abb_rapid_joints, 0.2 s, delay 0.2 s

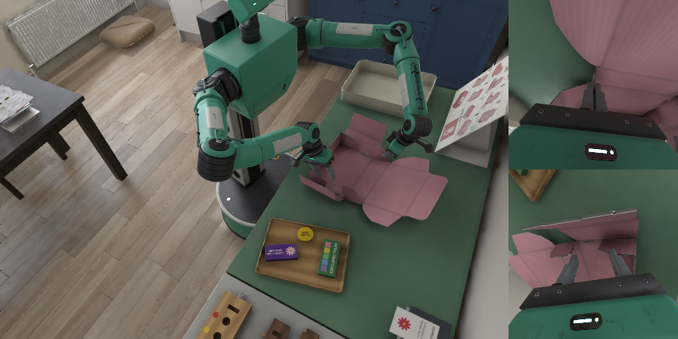R joints 107 39 -119 128 -113 63 2, 505 -128 93, 36 9 -93, -93 -5 -36, 60. L joints 96 22 -114 75 119 -84 50, 615 124 58, -37 -3 -93, 8 -100 0, 2. Torso joints 580. Base. Camera 944 -818 1135, -49 40 -77, 72 68 -11
T_ROB_R: MoveAbsJ [107.5,39.0,-118.9,128.0,-113.3,62.5,1.9], vmax, fine, tool0;
T_ROB_R: g_MoveTo 60.0;
T_ROB_L: MoveAbsJ [96.3,22.1,-114.2,74.9,119.2,-84.1,50.2], vmax, fine, tool0;
T_ROB_L: g_MoveTo 2.3;
Set_torso [579.7];
Set_base [0.0,0.0,0.0];

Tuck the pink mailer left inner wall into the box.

T_ROB_R: MoveAbsJ [106.8,38.7,-119.2,127.9,-114.6,62.3,2.8], vmax, fine, tool0;
T_ROB_R: g_MoveTo 61.3;
T_ROB_L: MoveAbsJ [107.2,28.9,-122.1,107.2,87.1,-61.5,81.4], vmax, fine, tool0;
T_ROB_L: g_MoveTo 0.0;
Set_base [0.0,0.1,0.0];
